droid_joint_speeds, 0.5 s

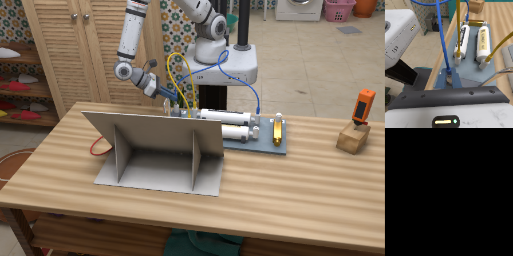R joints 39 41 114 32 74 -164, 400 -127 915, -17 79 -59, 98 21 1, 11. Torso joints 521. Base. Camera 1548 103 1597, -80 -11 -58, -11 99 -3

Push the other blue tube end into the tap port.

[0.00, 0.07, -0.01, 0.01, -0.05, -0.03, 1.00, 0.000, 0.000, 0.000, 0.000]
